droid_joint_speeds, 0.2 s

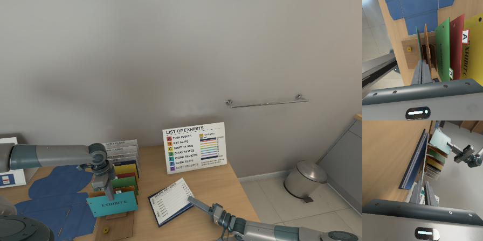R joints 49 19 -118 72 -125 -39 -102, 497 117 64, 20 97 -10, -17 14 98, 12. L joints 36 82 -71 117 78 -68 -25, 338 471 141, -18 -10 -98, 84 50 -20, 1. Torso joints 912. Base. Camera 137 34 853, 75 29 -59, 36 -93 0

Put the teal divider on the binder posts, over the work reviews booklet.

[0.08, 0.02, -0.08, 0.05, 0.09, 0.17, 0.24, 0.90, 0.16, 0.14, 0.15, 0.13, 0.21, -0.24, -0.04, 1.00, 0.000, 0.000, 0.000, 0.00]
